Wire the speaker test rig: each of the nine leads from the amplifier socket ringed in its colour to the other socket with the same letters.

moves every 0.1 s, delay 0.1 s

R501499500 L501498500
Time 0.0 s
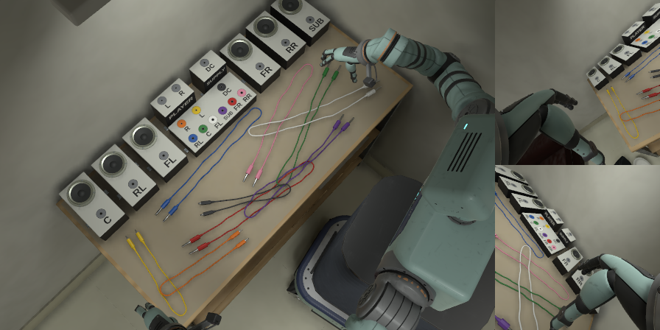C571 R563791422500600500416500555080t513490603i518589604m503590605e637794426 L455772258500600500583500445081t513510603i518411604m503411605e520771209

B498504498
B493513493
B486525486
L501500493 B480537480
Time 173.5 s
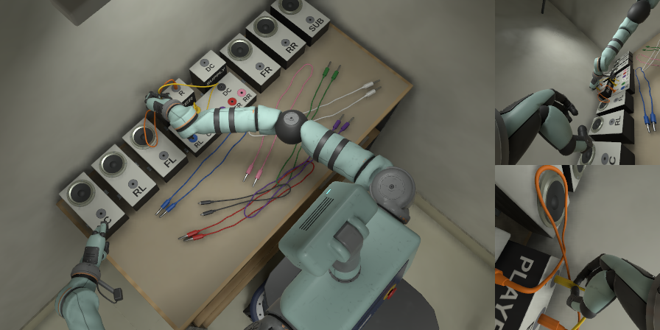C571 R433824424498554584400494501000t514530590i516545592m506538553e529790380 L411800310502587550496550413013t514478590i514443591m505463562e443786207

hold
R501507501t504523484i505479483
R501504501t504516489i504486489m500500502
R501501500500500500500t502503497i500500497m500500505
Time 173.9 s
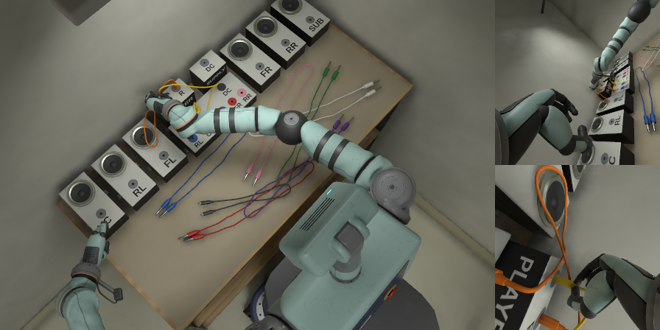C571 R433824424498554584400494501000t513531591i516544591m506538553e529790380 L411800310502587550496550413013t514478590i514443591m505463562e443786207

R501499500t501493501i499511500m499499509
Rt501490502i498513501
Rt501489503i498513502
Rt501492500i499506500m500500502
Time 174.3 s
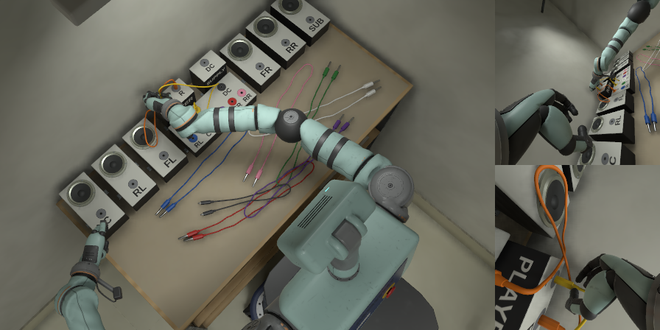C571 R432825424498554584400494501008t514524591i515554591m505536561e530790381 L411800310502587550496550413013t514478590i514443591m505463562e443786207

Rt500499499i500501500
R503497499
hold
R502498500t499494500i499506500
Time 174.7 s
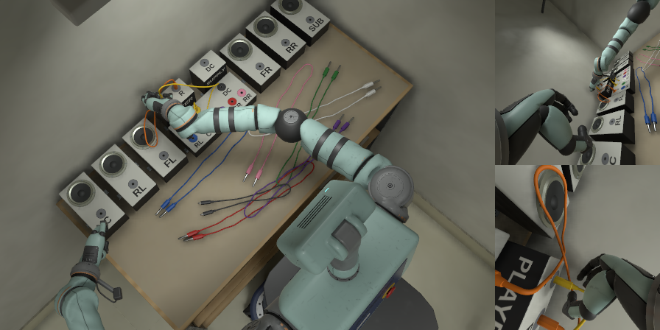C571 R432824424498554584400494501013t514521591i514557592m505536562e530790381 L411800310502587550496550413013t514478590i514443591m505463562e443786206

R502497500t497488501i498512500
R502494497t499483506i499517506
R503491494t500484510i499518512
R503489490t501487511i500510511e500494501
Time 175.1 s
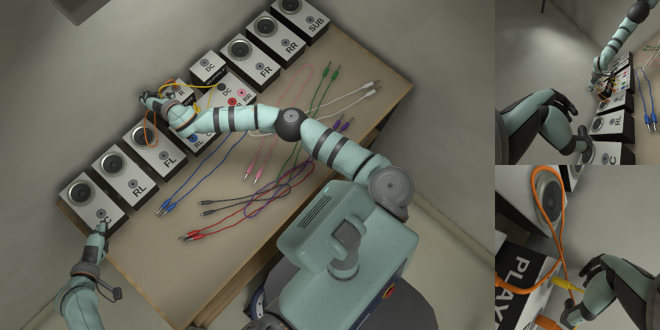C571 R432823423498554584400494501032t512509594i513571595m505537562e530789381 L411800310502587550496550413013t514478590i514443591m505463562e443786206

R504488484i500506506e500494502
R511488484500502500500i500502502e505497506
R521490490498504500500t500499501e512499513
R533492499497506500500
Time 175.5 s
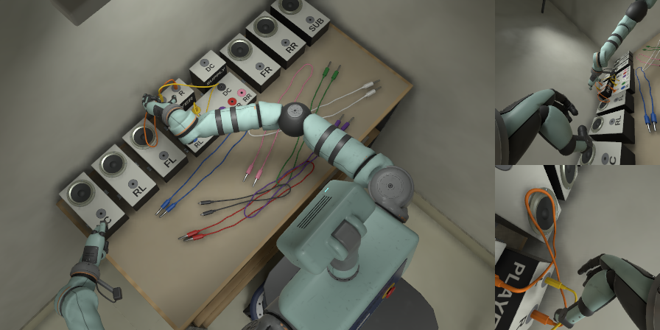C571 R435818417499554584400494503047t513498603i512581604m505537562e532787384 L411800310502587550496550413013t514478590i514443591m505463562e443786206

R544495507496509500500
R551495511496511500500
R553496512495511500500
R553496513495511500500e533500520
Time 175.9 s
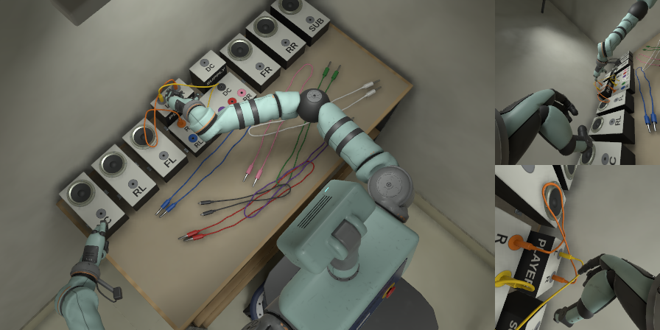C571 R455817420509559580402494516048t513498604i512581604m505537562e544788394 L411800310502587550496550413013t514478590i514443591m505463562e443786206

R553496513496512500500
R553496513496512500500
R553497513495511500500
R553500513495511500500
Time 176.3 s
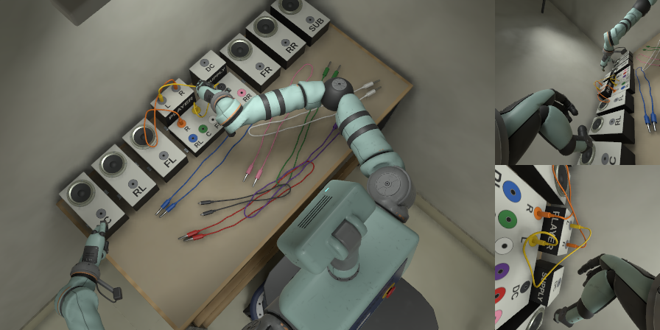C571 R478815425521564574405495532048t513498604i512581604m505537562e560788403 L411800310502587550496550413013t514478590i514443591m505463562e443786206

R553504513495512500500e536497509
R552507513496512501500
R552511513496511501500
R552513513496511501500
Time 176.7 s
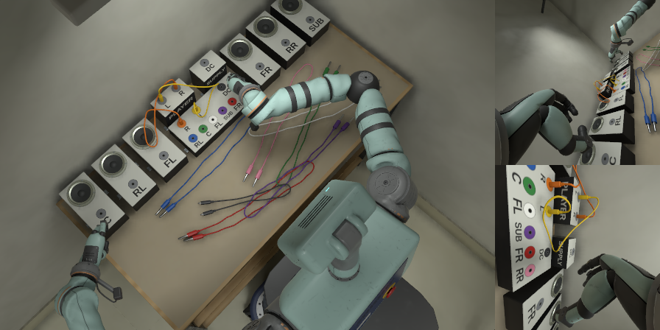C571 R500818430531569565412496547048t513498604i512581604m505537562e578787407 L411800310502587550496550413013t514478590i514443591m505463562e443786206

R552513513495511502500
R551513513495511502500
R551513512496511501500
R551513512497511501500
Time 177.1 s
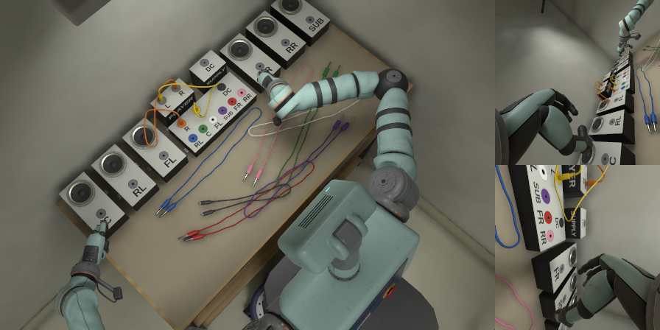C571 R523824436539574555421497561048t513498604i512581604m505537562e596786408 L411800310502587550496550413013t514478590i514443591m505463562e443786206

R551513512496511502500
R550512512496511503500
R550512512497511502500e531481489
R547512511497510502500e526479489
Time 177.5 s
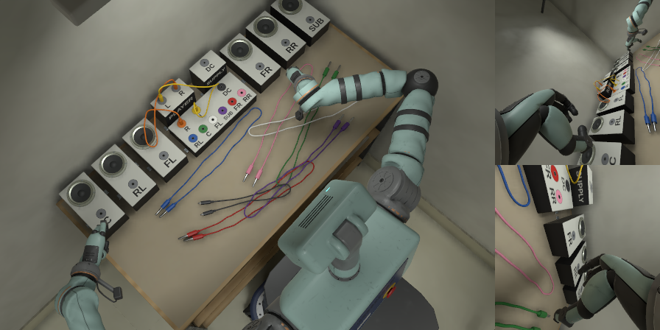C571 R545831441544578544431498573048t513498604i512581604m505537562e613780404 L411800310502587550496550413013t514478590i514443591m505463562e443786207

R545511510497509502500
R543511510497509502500
R542510511498509503500
R543511510498509503500
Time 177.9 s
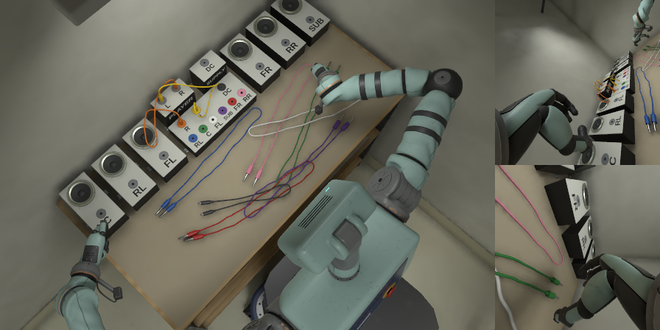C571 R565837446547581534442499582048t513498604i512581604m505537562e624771398 L411800311502587550496550413013t514478590i514443591m505463562e443786207

R543510509497509503500
R541510509498508502500
R539510509498508502500
R533508507498507502500
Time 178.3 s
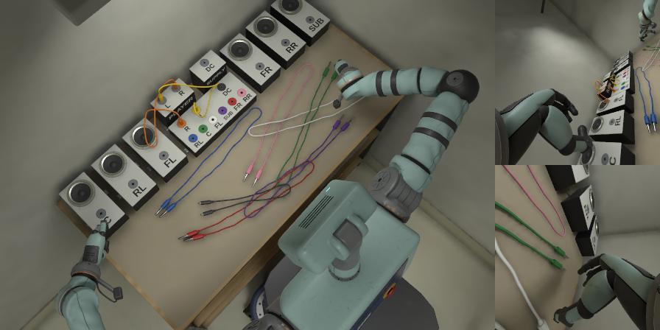C571 R583842450547584525453499589048t513498604i512581604m505537562e630763393 L411800310502587550496550413013t514478590i514443591m505463562e443786207

R523505505499505502500
R513502502
R505500500500501500500
hold
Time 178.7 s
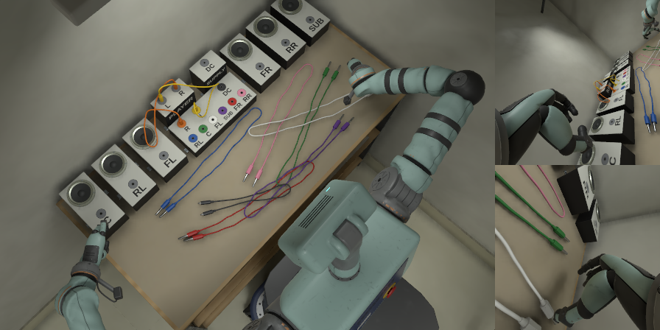C571 R592845452547586521459500591048t513498604i512581604m505537562e632760391 L411800311502587550496550413013t514478590i514443591m505463562e443786207

hold
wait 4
R499499499
hold
hold
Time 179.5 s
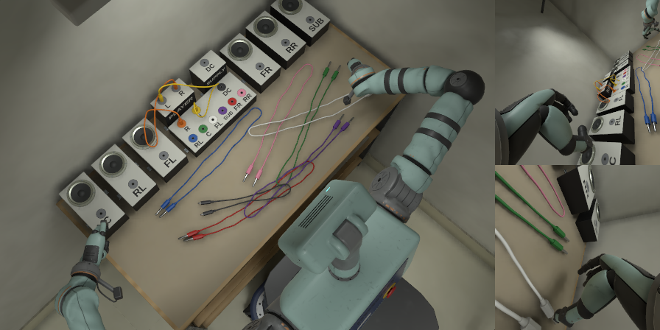C571 R592845452547586521459500591048t513498604i512581604m505537562e632761391 L411800310502587550496550413013t514478590i514443591m505463562e443786207

hold
R503499500503499503500
R505500500505497506500
R508501499507496509500
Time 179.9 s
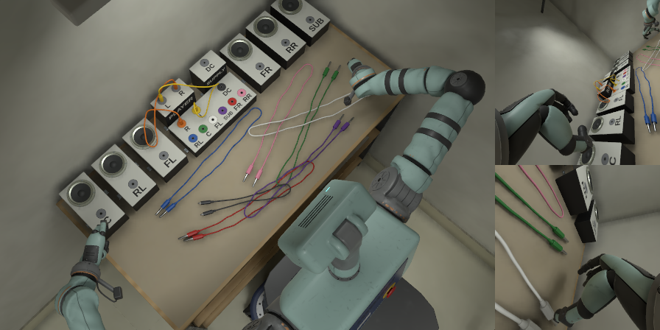C571 R592845452544586524458496591048t513498604i512581604m505537562e632760391 L411800311502587550496550413013t514478590i514443591m505463562e443786207

R509502499508495510500
R507506498505496508500
R504509498502498504500
R502509497
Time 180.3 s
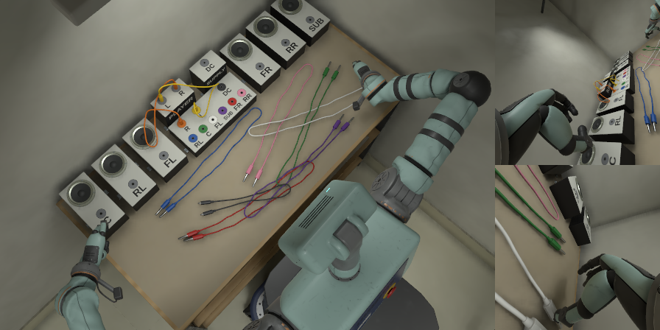C571 R594847452532589534454483587048t513498604i512581604m505537562e633757389 L411800310502587550496550413013t514478590i514443591m505463562e443786207

R503508494
R507504489
R509500485
R507498486
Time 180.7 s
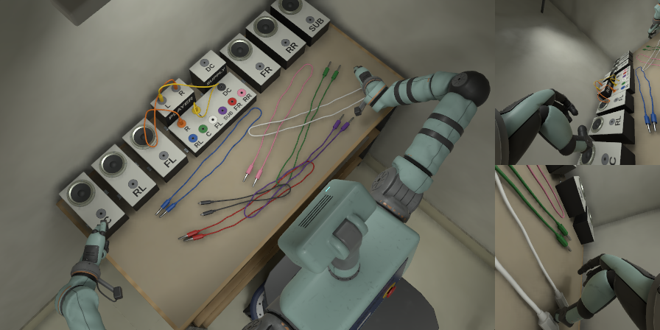C571 R596851449531589534454483587048t513498604i512581604m505537562e634758389 L411800311502587550496550413013t514478590i514443591m505463562e443786207

R506498489
hold
hold
hold
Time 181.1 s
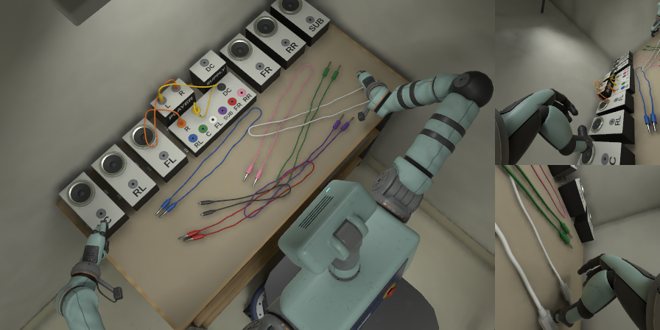C571 R598850445531589534454483587048t513498604i512581604m505537562e634755388 L411800310502587550496550413013t514478590i514443591m505463562e443786207

hold
Rt500503496i500493493
R501499499t500509490i500488487
R501500500499500500500t500511488i501489488
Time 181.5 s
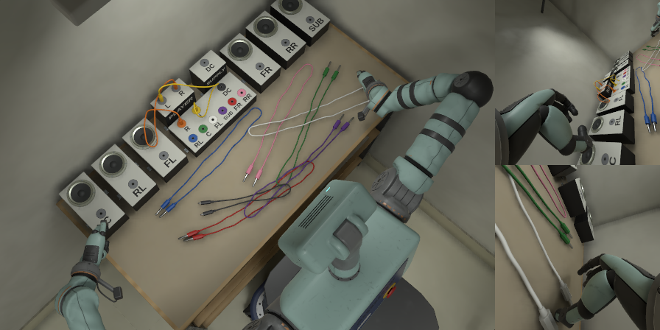C571 R598850445531589534454483587043t513500602i512576602m505537562e634755388 L411800310502587550496550413013t514478590i514443591m505463562e443786207

R501500500t500511490i501491492
R501500500499500499500t500510495i501490498
R501500500498500499500t501510498i501490500
Rt501506499i501495500
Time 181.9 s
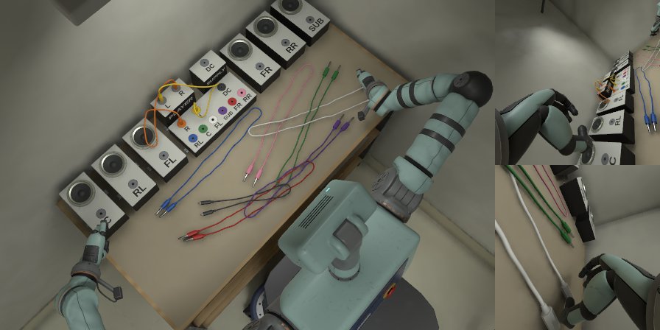C571 R598851446532589532454485587023t513514591i514563592m505537562e634756388 L411800310502587550496550413013t514478590i514443591m505463562e443786207

R502499500499500499500i501496500
R502500500t500500499
R501500500499500500500i500498500
R501500500498500500500t500503500
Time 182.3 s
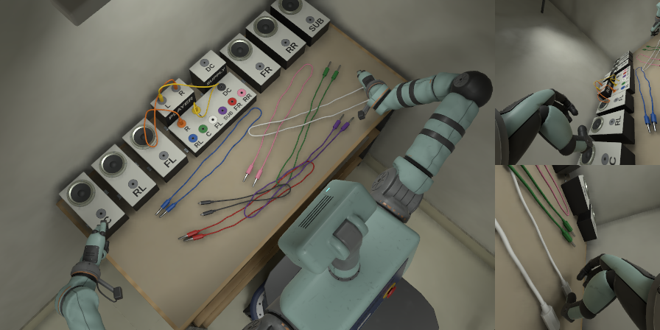C571 R599852446533589531454487588016t514518590i515557592m505537562e634756388 L411800310502587550496550413013t514478590i514443591m505463562e443786207

hold
R501500500499500499500t500501500i500499499
R501500500499500499500t500502500i500496499m500500499
R501500500499500499500i500499500m500500501
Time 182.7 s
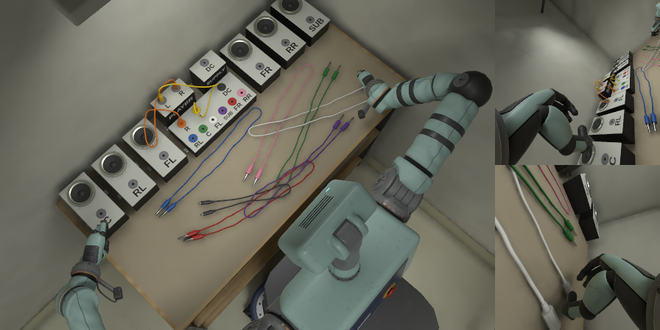C571 R599852446534590529454489588014t514520590i514557591m505537562e634756388 L411800310502587550496550413013t514478590i514443591m505463562e443786207

R502500500498500499500i500498500m500501500
R503503502495500498500i500502500m500500501
R503506503494500497500
R502506503495500498500
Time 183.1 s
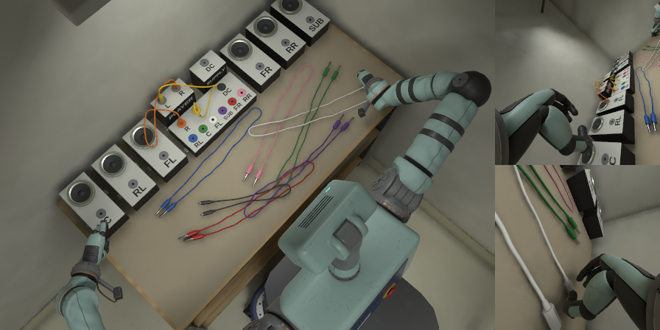C571 R600854447536590524453495588012t514522590i515556591m505537562e634757388 L411800310502587550496550413013t514478590i514443591m505463562e443786207

R502505501497500498500
hold
hold
hold
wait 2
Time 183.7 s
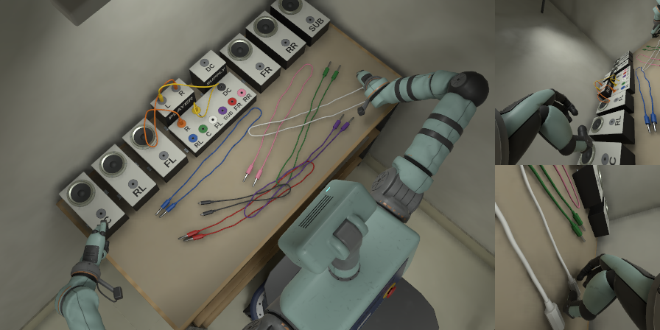C571 R600856447539590520453500589012t514522590i515557591m505536563e633759389 L411800310502587550496550413013t514478590i514443591m505463562e443786207

Rt501505500i500496500
hold
Ri500496500
Ri500496500
Ri500496500
